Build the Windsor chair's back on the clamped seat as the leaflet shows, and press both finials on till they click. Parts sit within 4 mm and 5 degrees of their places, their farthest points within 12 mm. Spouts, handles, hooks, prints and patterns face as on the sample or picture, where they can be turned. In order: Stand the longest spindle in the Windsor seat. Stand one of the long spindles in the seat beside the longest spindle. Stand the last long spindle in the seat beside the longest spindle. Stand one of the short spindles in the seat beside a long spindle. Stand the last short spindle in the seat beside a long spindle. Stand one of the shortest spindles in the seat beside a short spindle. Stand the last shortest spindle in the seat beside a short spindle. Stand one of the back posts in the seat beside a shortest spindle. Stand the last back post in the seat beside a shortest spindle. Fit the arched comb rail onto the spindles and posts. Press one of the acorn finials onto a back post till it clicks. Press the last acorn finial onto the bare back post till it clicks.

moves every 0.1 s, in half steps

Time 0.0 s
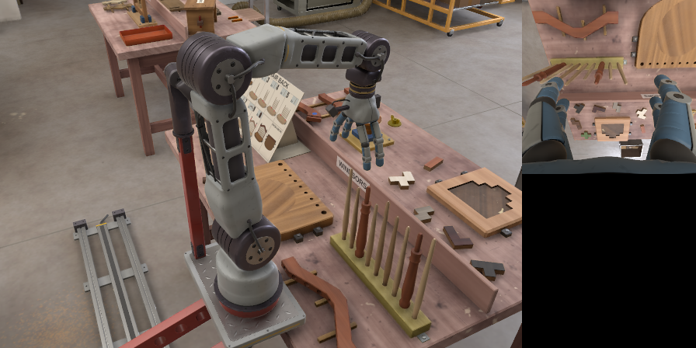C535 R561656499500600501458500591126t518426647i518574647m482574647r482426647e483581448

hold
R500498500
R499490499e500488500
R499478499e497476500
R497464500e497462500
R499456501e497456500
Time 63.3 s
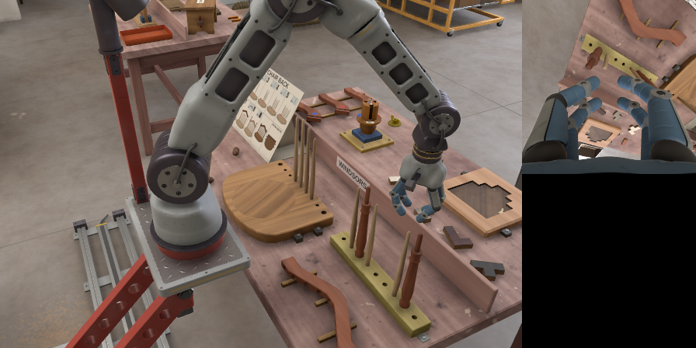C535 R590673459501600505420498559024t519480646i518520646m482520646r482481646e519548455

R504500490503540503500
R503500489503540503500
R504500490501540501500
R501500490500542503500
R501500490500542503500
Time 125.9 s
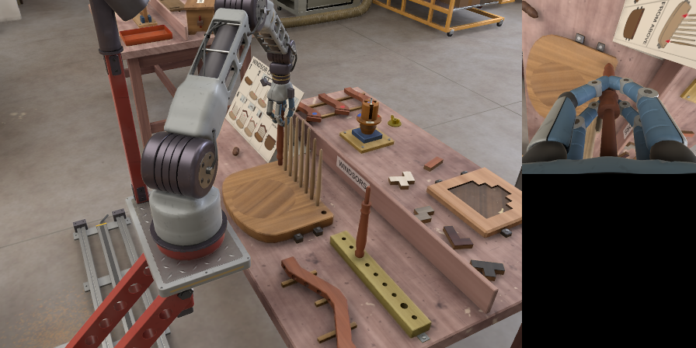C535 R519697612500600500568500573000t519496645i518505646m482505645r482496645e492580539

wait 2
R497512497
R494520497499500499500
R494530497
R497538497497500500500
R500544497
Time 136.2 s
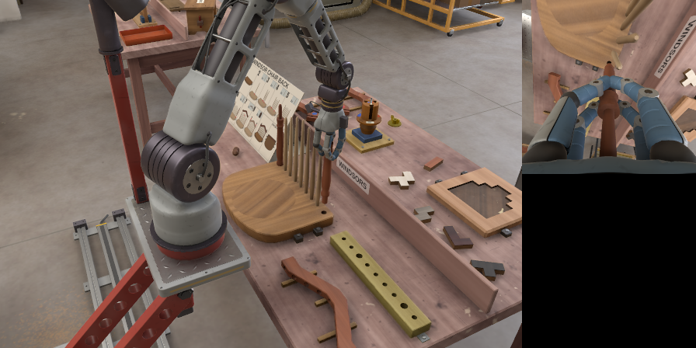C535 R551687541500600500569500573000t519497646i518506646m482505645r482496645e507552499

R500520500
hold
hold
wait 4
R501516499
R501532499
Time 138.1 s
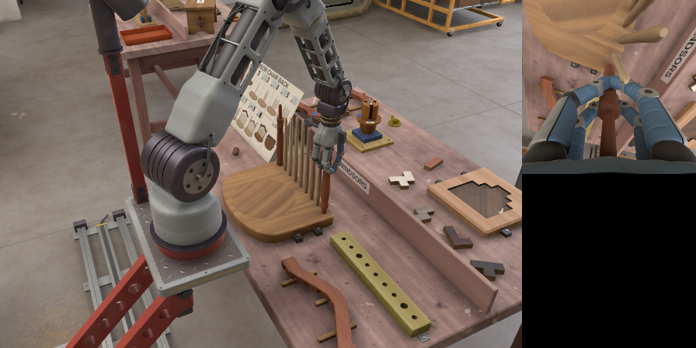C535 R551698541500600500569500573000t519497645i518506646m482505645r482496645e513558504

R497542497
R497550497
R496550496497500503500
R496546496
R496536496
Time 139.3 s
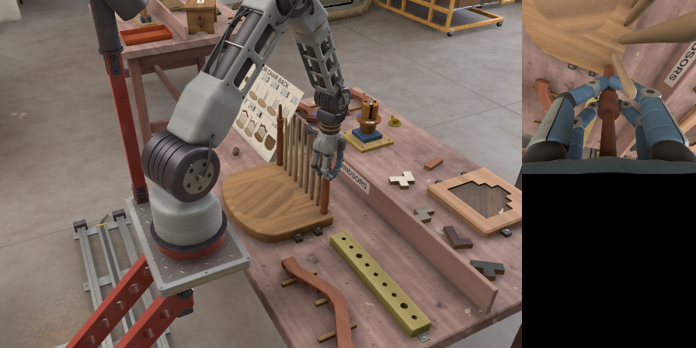C535 R551704541500600500569500573001t519491645i518508645m482508645r482492645e515561506

R500496500t500490502i500512502m500511502r500488502
Rt500497501i500505501m500505501r500495501
Rt500499500
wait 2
R500480500
R500458500
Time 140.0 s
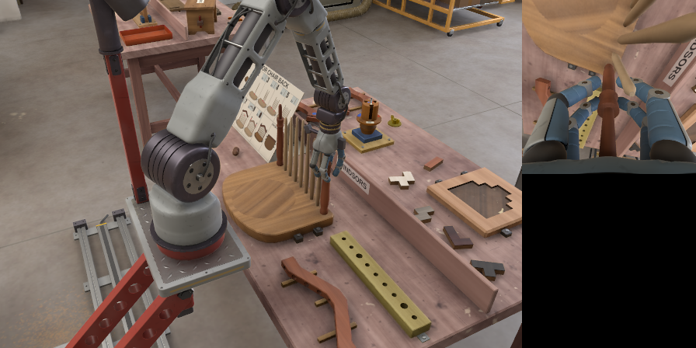C535 R551703541501600500569499573021t519482647i518518647m482518647r482481647e514560505

R500430500
R500414500t500498500i500502500m500502500r500499500
R500396500t500495500i500505500m500505500r500495500
R506392494500502500500t500492500i500508500m500509500r500492500
R523410472501508499500t500490500i500511500m500511500r500489500
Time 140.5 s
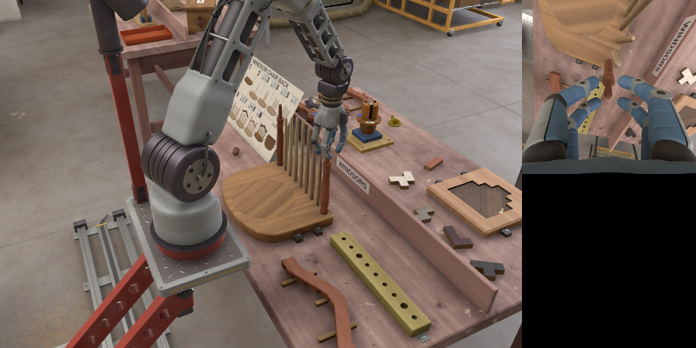C535 R551680541501600501569499573029t519477647i518522647m482522647r482478647e504549496

R540440446504514496500t500489500i500512500m500512500r500488500
R547486422506518494500t500490500i500511500m500511500r500489500
R541522408504518496500m500507500
R525548401501516499500
R508556401500514500500
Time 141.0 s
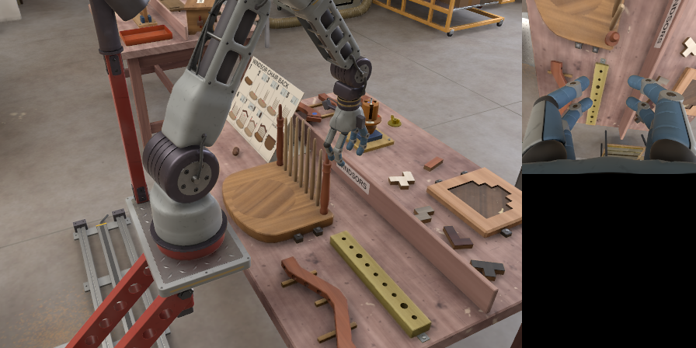C535 R561676525504600504577494563054t519465647i518535647m482535647r482465647e506545484

R493562402499510501500
R484564405497508503500
R479566408496508504500
R479568411496508504500
R481570411497510503500
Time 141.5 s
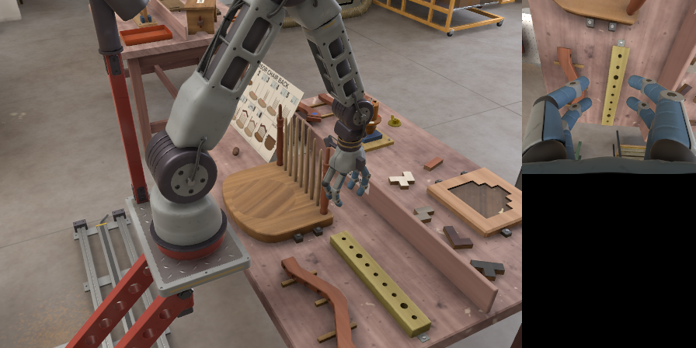C535 R558692500502600502583497556055t519464647i518536647m482536647r482464647e515548478

R483570410497510503500
R484568408499510501500
R487568408499512501500
R487562405499514499500
R486560404497512500500
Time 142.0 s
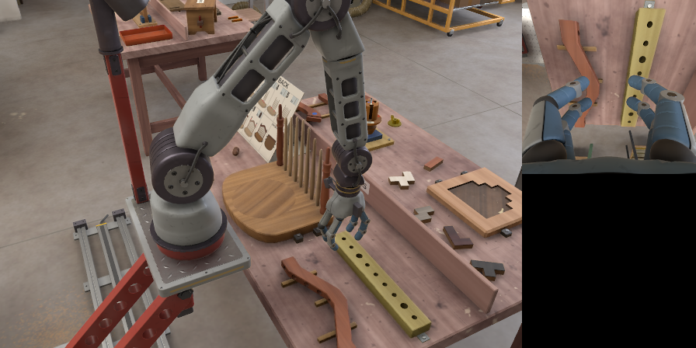C535 R554711475500600501588499547055t519464647i518536647m482536647r482464647e530557469

R486564407500512500500
R486572415499512501500
R487574439
R490574467500504500500
R494564489
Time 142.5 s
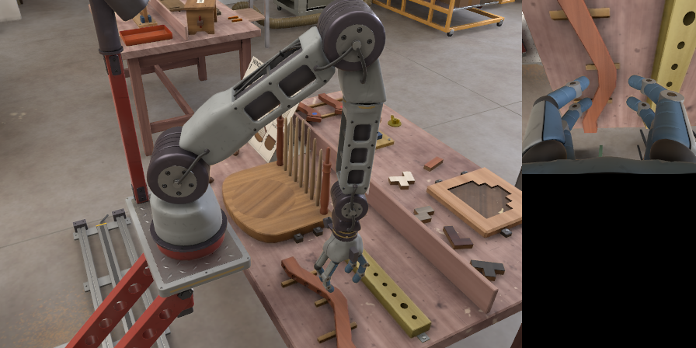C535 R551728457500600500592500540055t519464647i518536647m482536647r482464647e545572456

R499548496
R500524500
R501510501
R500500500
hold
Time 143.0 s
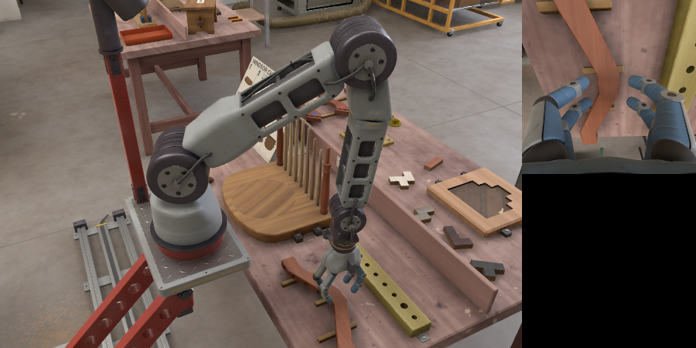C535 R551735456500600500592500540055t519464647i518536647m482536647r482464647e549578456

hold
hold
hold
R500516500499502499500
R500530500
R499540501
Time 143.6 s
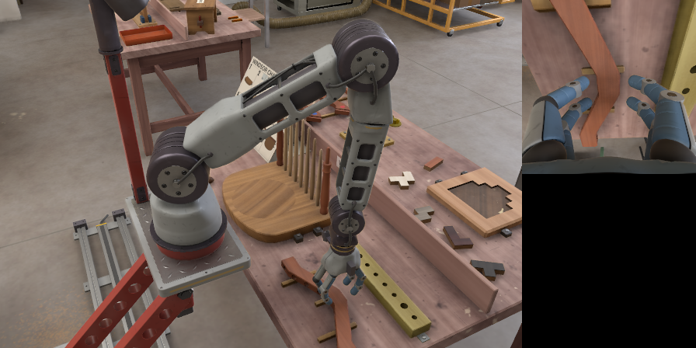C535 R551738456501600500592500539055t519464647i518536647m482536647r482464647e551581456

R497536500t500502500i500498500m500498500r500502500
R500532500t500505500i500495500m500495500r500506500
R500524500500502500500
R500514500t500505500i500495500m500495500r500506500
Rt500505500i500495500m500495500r500506500
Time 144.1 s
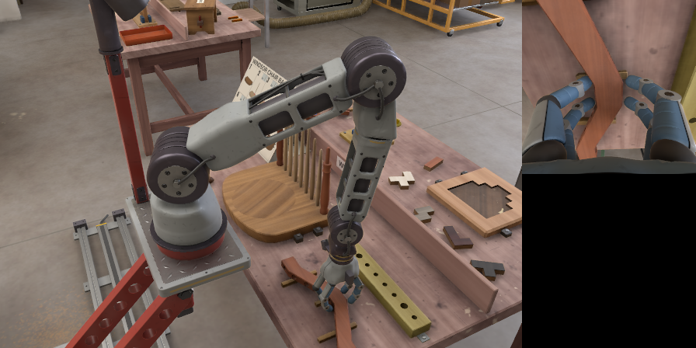C535 R551745456500600500592500538047t519469647i518532647m482532647r482469647e555588456

Rt500505500i500495500m500495500r500506500
Rt500505500i500495500m500495500r500506500
Rt500505500i500495500m500495500r500501499
Rt500501500i500499500m500498500r500503499
Rt500514495i500480493m500479493r500522492
Rt500527488i500462482m500462482r500540481
Rt500536481i500451471m500451470r500549470
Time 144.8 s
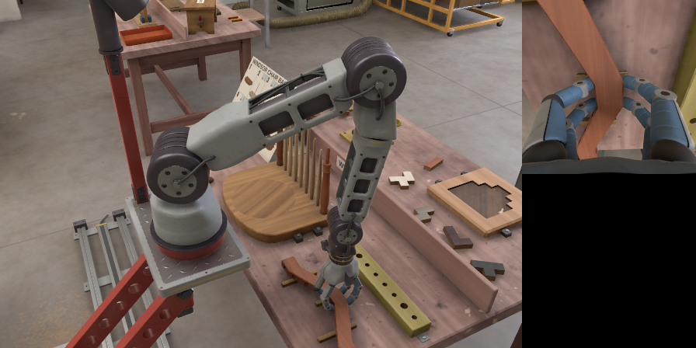C535 R551745456501600500592500538035t519475646i518526646m482526647r482475646e555588456

Rt500534482i500453472m500452471r500548471
Rt500534483i500453473m500452472r500547472
Rt500533483
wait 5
R500496500
hold
R500498500
hold
hold
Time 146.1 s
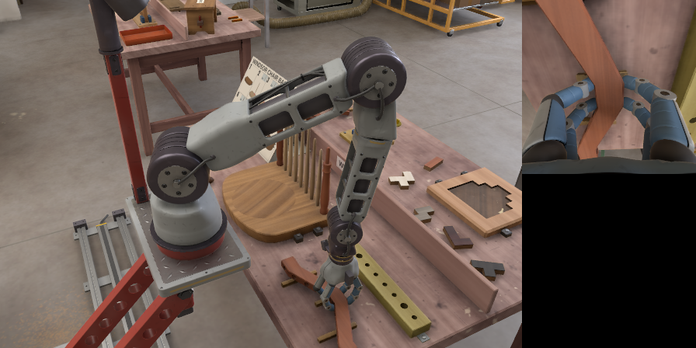C535 R551745456501600500592499538033t518476646i518525646m482526646r482477646e555588456

R503476500
R507454501499500499500
R524428510499502493500
R542418523500504486500
R558416535501508479500
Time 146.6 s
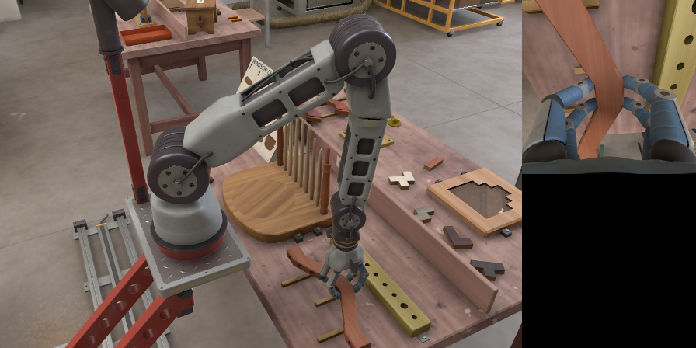C535 R555733458506600499593495537033t518476646i518525646m482526646r482477646e548576458

R568426545500508475500
R575434555501510470500
R574438559503510469500
R568438565504510465500
R564438569506510463500
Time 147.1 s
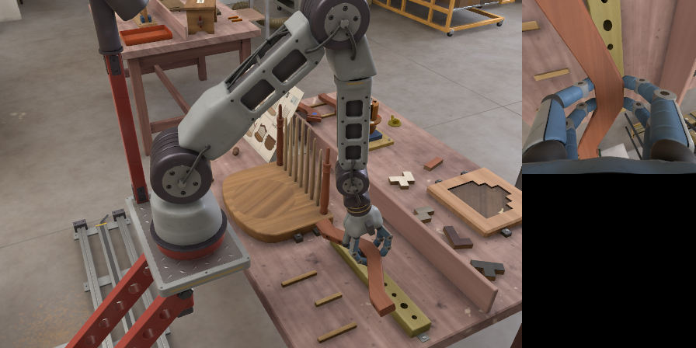C535 R574715472531595500591470529033t518476646i518525646m482526646r482477646e536563468

R552438572506508463500
R541438572507508462500
R527434572506506460500
R516432569506504460500
R503432568508502460500
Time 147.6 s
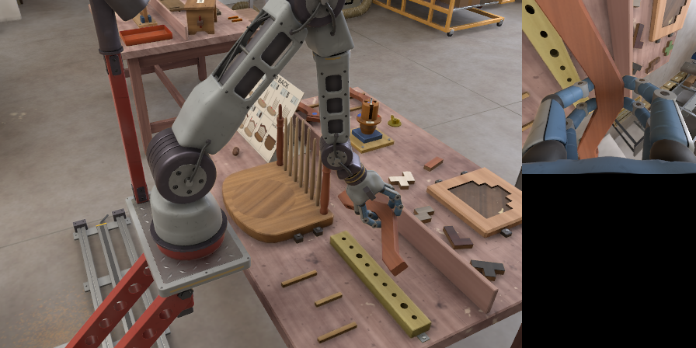C535 R583700488558581501579443521033t518476646i518525646m482526646r482477646e526557481

R493432566510502462500
R483428568510500462500
R476426569510498462500
R469424571510496462500
R466424574510494465500
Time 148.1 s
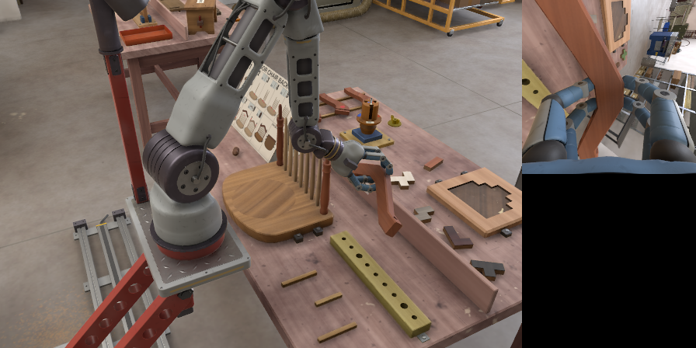C535 R581682506582557507556418515033t518476646i518525646m482526646r482477646e514553492

R463428579511494469500
R465434584511492472500i499453473m499452472r499546473
R463444591511492477500
R462450595510492482500
R459458598508490483500
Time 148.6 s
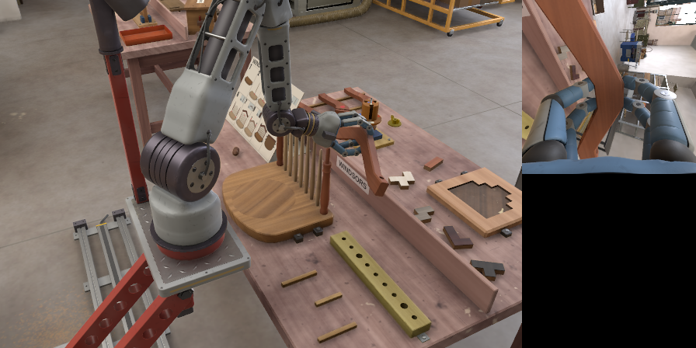C535 R571665527592535517534406509033t518476646i518525646m482526646r482477646e500550502

R455464599508490486500
R449472596507488487500
R442474595507488487500
R434482589507488484500
R427482585506488483500
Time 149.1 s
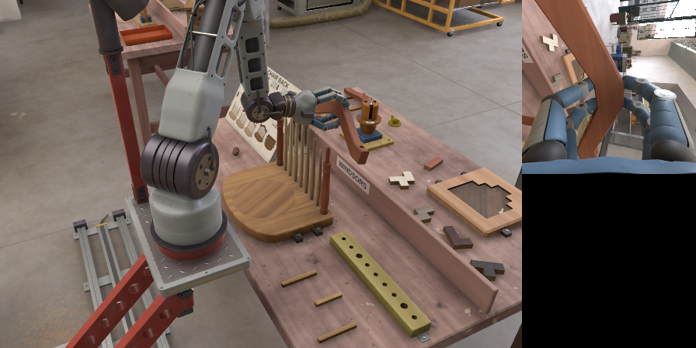C535 R557656554594520528520402505033t518476646i518525646m482526646r482477646e488552513

R421486579507486482500
R418488577507486482500
R418496571506486480500
R424502562506488480500
R452518543504490487500
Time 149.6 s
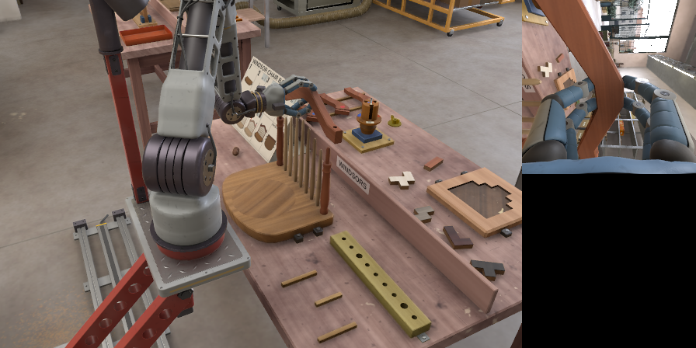C535 R538653571592505538505400501033t518476646i518525646m482526646r482477646e475560526

R482528524503494494500
R500522508
hold
hold
hold
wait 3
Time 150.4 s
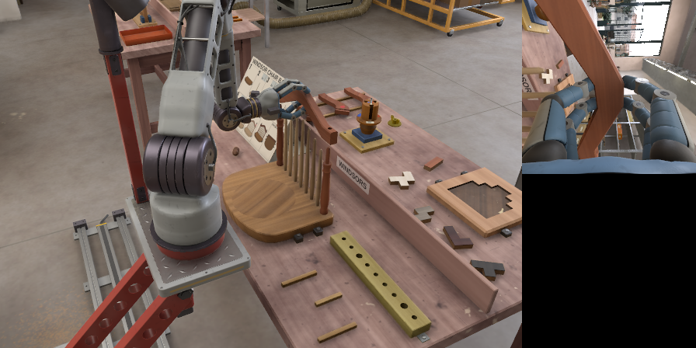C535 R534657576591500542501400500033t518476646i518525646m482526646r482477646e474565531

R499512501501500499500i499453472m499452471r499546473
R497524500i499453472m499452471r499546473
R499528501501500499500i499453473m499452472r499546474
R499520499i499453473m499452472r499546474
R500520500i499453473m499452472r499546474
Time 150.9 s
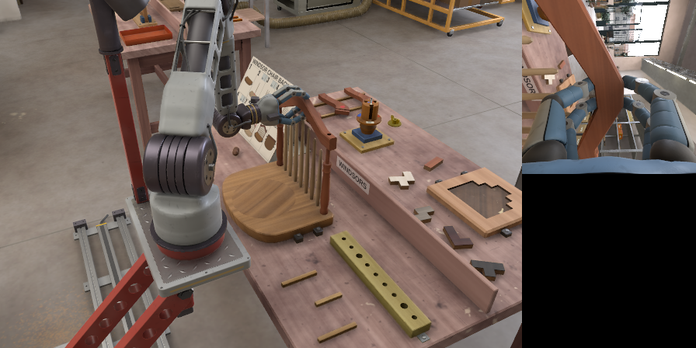C535 R533662576591499542500400498033t518476646i518525646m482526646r482477646e474569535

R500520500i499453473m499452472r499546474
R500520500i499453473m499452472r499546474
R500518500i499453472m499452471r499546473
R499512501500500500500i499453472m499452471r499546473
R500506500i499453473m499452472r499546474
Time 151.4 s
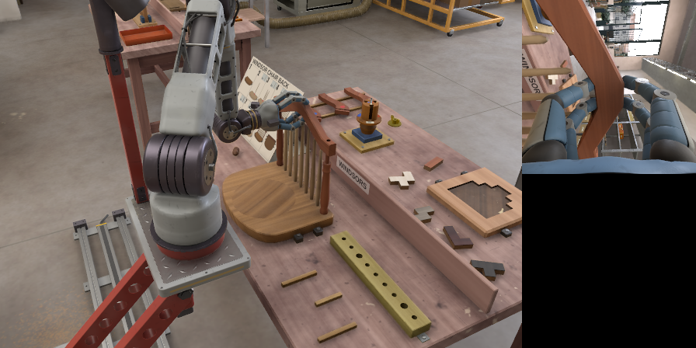C535 R533666576591499542500400498033t518476646i518525646m482526646r482477646e475573538

Ri499453473m499452472r499546474
R500500500i499453473m499452472r499546474
Ri499453473m499452472r499546474
R500504500i499453472m499452471r499546473
R500514500i499453472m499452471r499546473
R500522500i499453473m499452472r499546474
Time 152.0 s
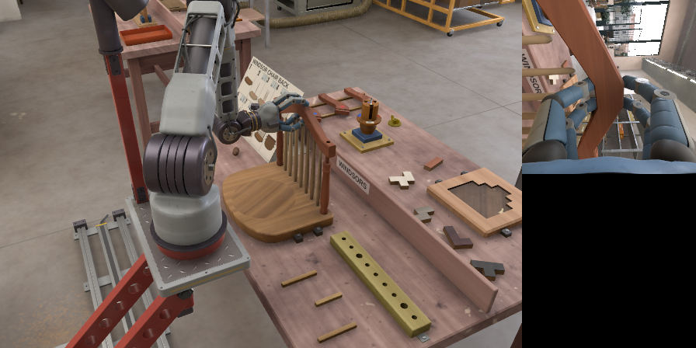C535 R533668576591499542500400498033t518476646i518525646m482526646r482477646e475575539

R500524500i499453473m499452472r498546474
R500524500i499453473m499452472r498546474
R500524500i498453473m499452472r498546474
R500524500i498453472m498452471r498546474
R500524500i498453472m498452471r498546474
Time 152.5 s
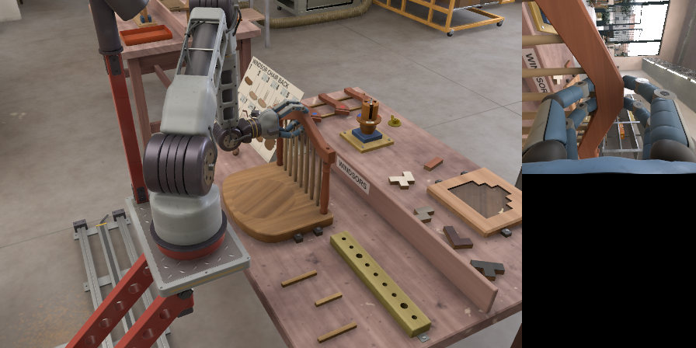C535 R533674576591499542500400498033t518476646i518525646m482526646r482477646e476580543

R499520499i498453472m498452471r498545474
Ri498453472m498452471r498545474
Ri498453473m498452472r498545474
Ri498453473m498452472r498545475
Ri498453473m498452472r498545475
Ri498453472m498452471r498545474
R500512500i498453472m498452471r498545474
R500518500i498453473m498452472r498545475
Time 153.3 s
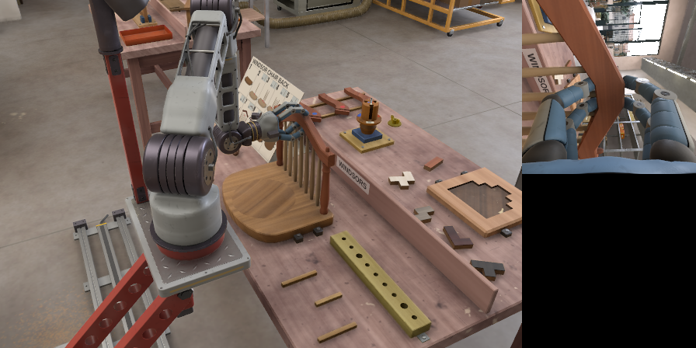C535 R533676576591498541499400497033t518477645i518526646m482526646r482477646e476583545

R499518499t501532484i498452473m498451472r498545475
R497516500t500531484m500450472r500544472
hold
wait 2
R499510499t500516494i500471490m500471490r500524490
R499506499t501500500i500499500m500499500r500500501
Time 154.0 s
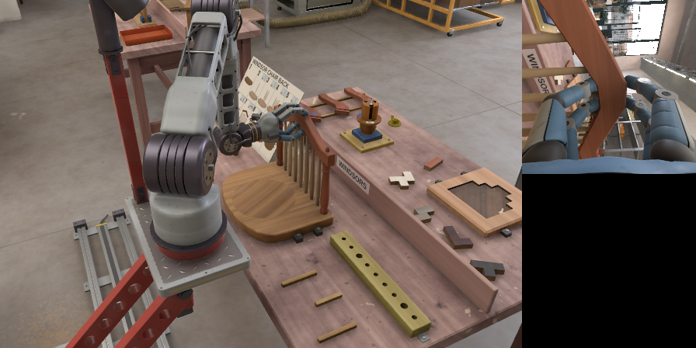C535 R534677576591497541499400497033t518479645i518529646m482529646r482480645e476584545

R499502499t500499500i500500501m500500501
R497498500t500499500i500499500m500499500r500499500
R499496501t500499500i500499500m500499500
R497496500499500501500t500499500r500500499
R490494496497500506500t500495500i500503500m500503500r500496499
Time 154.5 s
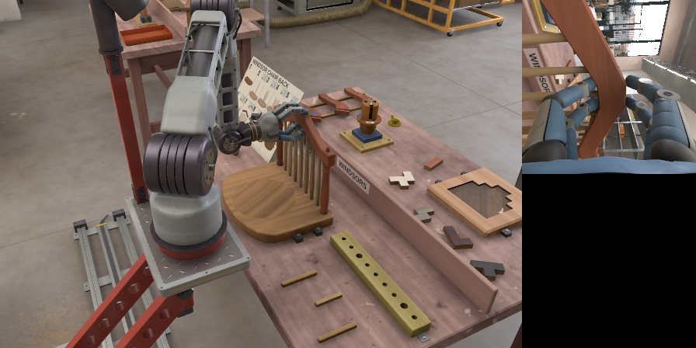C535 R533676576591499542500400498038t518477645i518531647m482532647r482477646e476583545

R480492492496500510500t500489500i500508499m500508499r500487499
R475494489496500513500t500486501m500507500r500484500
R473498487494500514500i500504500m500504500r500487500
R475498489493500513500t500496501i500499500m500499500r500495501
R477498489494500511500t500501500i500498500r500501500
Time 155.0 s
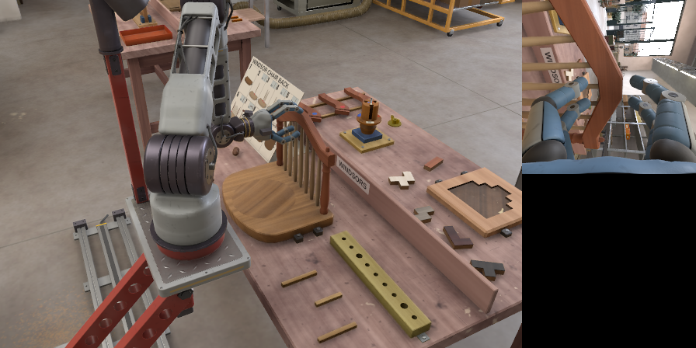C535 R528676573591509542509400502059t518462646i518538647m482538647r482462646e470575540

R486500494r500502501
R494500497r500502500
hold
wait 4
R501502501
hold
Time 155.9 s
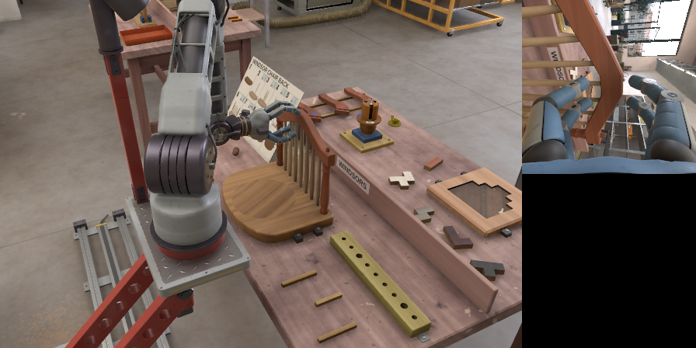C535 R526676572590513541513401504056t518464646i518536646m482536647r482464646e469574539

hold
hold
R479500496500500503500t500501500i500498500m500498500r500502500
R459506493501498510500t500505500i500495500m500495500r500505500
R445524507504494530500t500508500i500492500m500491500r500508500
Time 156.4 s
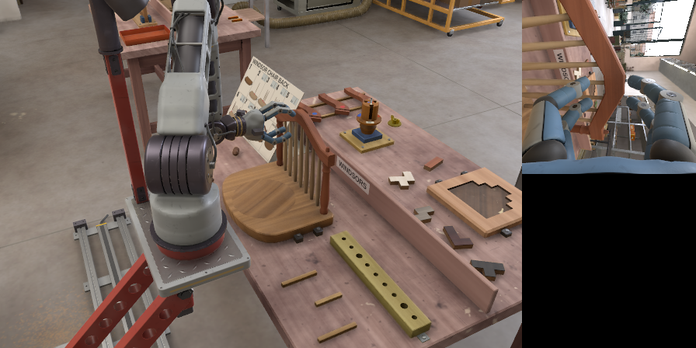C535 R522676572589515542515401504053t518465646i518535646m482535647r482465646e465573539

R451544527506490548500t500510500i500490500m500489500r500510500
R456554544506488559500t500508498i500487497m500487497r500513497
R465558555503488562500t500500501i500499500m500499500r500500501
R468556561502488564500t500500501i500500501m500499500r500500501
R465554561499488564500t500504500i500494499m500493499r500506499
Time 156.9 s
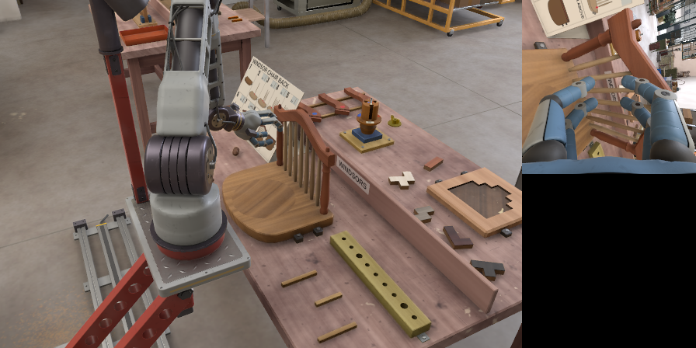C535 R509692584565556551563422504037t518473647i518526646m482525646r482473647e466565533

R462554558497490562500t500517494i500475491m500475491r500525491
R459554558494492562500t500501500i500499500m500501500r500501500
R453554561493496561500
R452552565490498558500i500514505
R452550571486498554500m500507502
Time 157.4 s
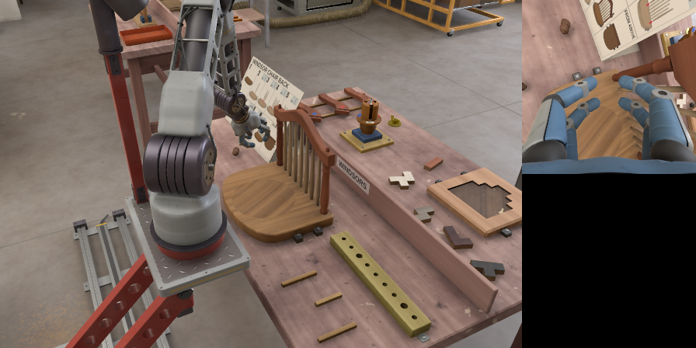C535 R497706600527583549593464510031t518476646i518523646m482523646r482477646e473566533

R456544572485498547500
R468532555485500533500
R482520535490502518500
R487510527493500513500
R492508525494500508500
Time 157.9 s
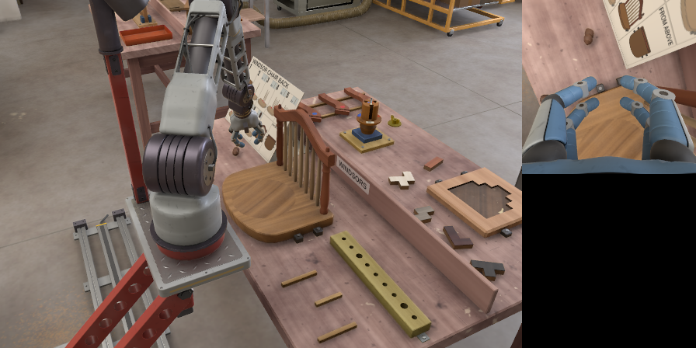C535 R490713610508591541598485513033t518475647i518524647m482525647r482476646e477574538

R494508525493502507500
R492508523492502506500
R490510524492502506500
R487512535489504509500
R485522558482508513500
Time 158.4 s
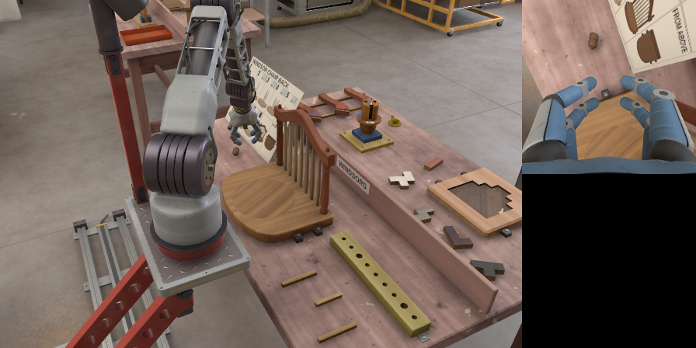C535 R488715616503594534599493512033t518475647i518524647m482525647r482476646e477579542

R482530578475510511500
R480528582475514509500
R478524579475516506500
R476522572476516504500
R472526562477516500500
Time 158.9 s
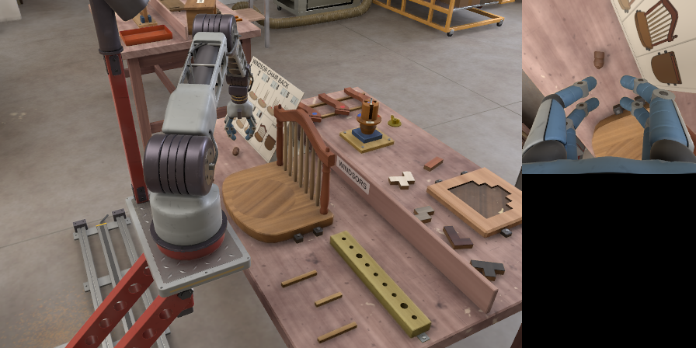C535 R481723636498600510600502499033t518475647i518524647m482525647r482476646e474602554

R468530552480516500500
R468540541483514500500
R477554525489510500500
R484558513493506499500
R494552506
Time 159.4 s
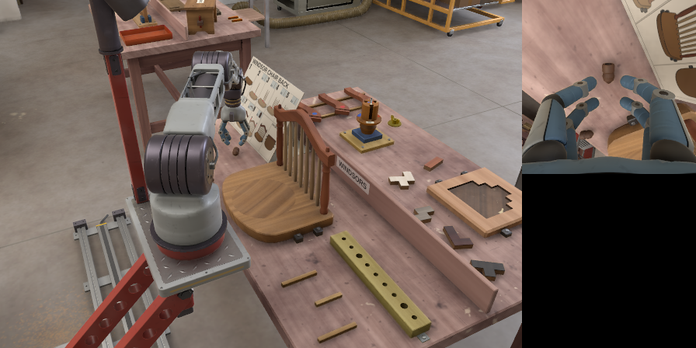C535 R476733643499600498599501490033t518475647i518524647m482525647r482476646e469629560

R497538503
R500518500
hold
hold
hold
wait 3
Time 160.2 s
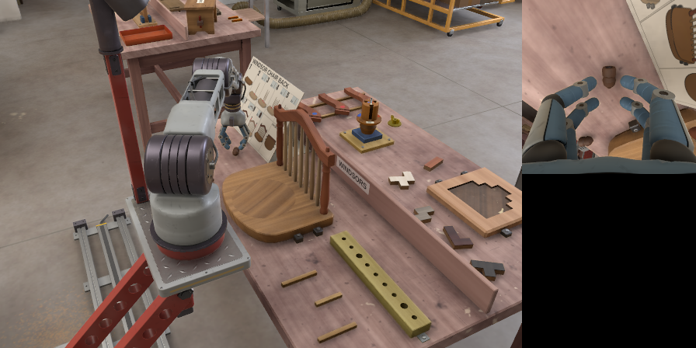C535 R475738643499600498599500490033t518475647i518524647m482525647r482476646e469634560

R501514501500502500500
R501528501500504500500
R500536500
R500532500t500502500i500498500m500498500r500501500
R499528501t500505500i500495500m500495500r500505500
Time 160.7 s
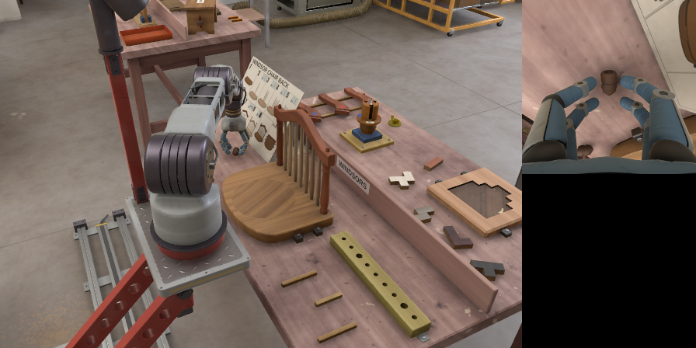C535 R475744643499600498599500488033t518475647i518524647m482525647r482476646e469640560

R500524500
Rt500505500i500495500m500495500r500505500
Rt500505500i500495500m500495500r500505500
Rt500502500i500495500m500495500r500505500
Rt500499500i500500499m500495500r500505500
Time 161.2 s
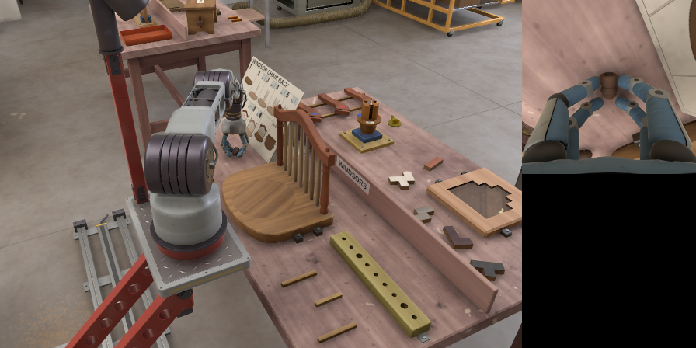C535 R475747643499600498599500488022t518481647i518519647m482517647r482484647e469643560

Ri500500499m500495500r500505500
Rm500495500r500505500
Rm500495500r500505500
Rm500495500r500505500
Rm500495500r500505500
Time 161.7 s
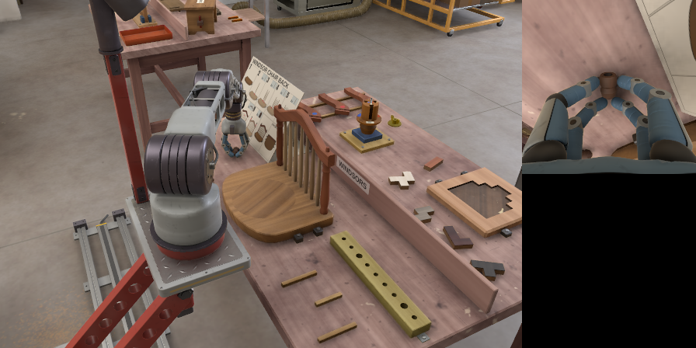C535 R475747643499600498599500488024t518480647i518520646m482510647r482491647e469643560

Rm500495500r500505500
Rm500495500r500505500
Rt500514495i500481493m500483491r500517491
Rt500527487i500464481m500467477r500533477
Rt500535480i500454469m500457463r500543463
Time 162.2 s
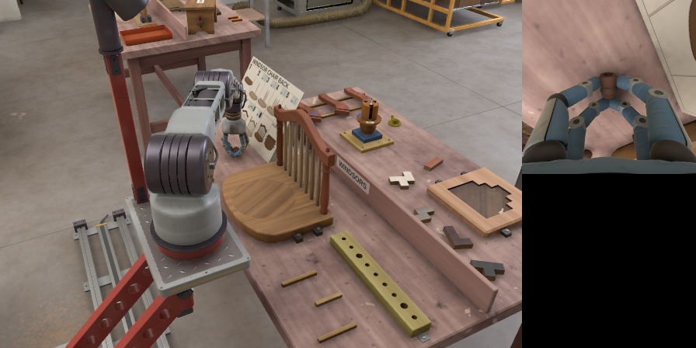C535 R475747643499600498599500488018t518482646i518517645m482505646r482495646e469643560

Rm500458465
Rr500541465
Ri500456471
R500488500t501533481
R500466500
R503436494496494496500
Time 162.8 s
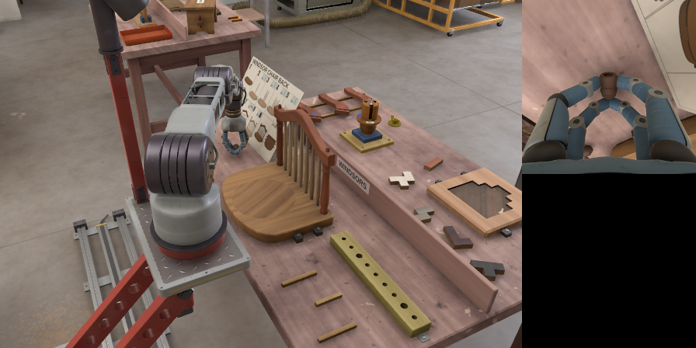C535 R475742643499600498599500488017t519483646i518516645m482505645r482496645e469640560

R506412480487482487500
R511400466477470477500
R518402453469462469500
R527408448463456463500
R531410446460454460500
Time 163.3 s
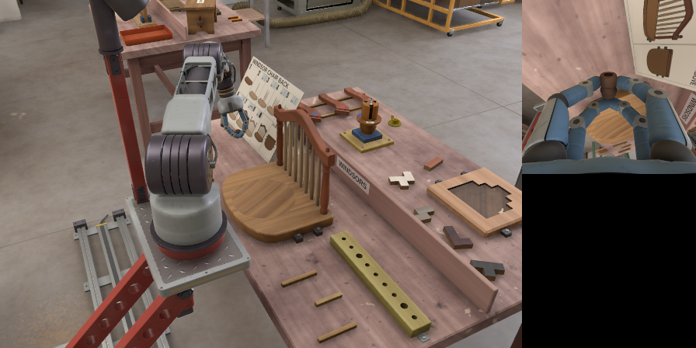C535 R480721634522596482597481515017t519483646i518516645m482505645r482496645e464623559

R534408449460456460500
R537404449459458459500
R532400450458458460500
R527400453455458460500
R523402458455460460500
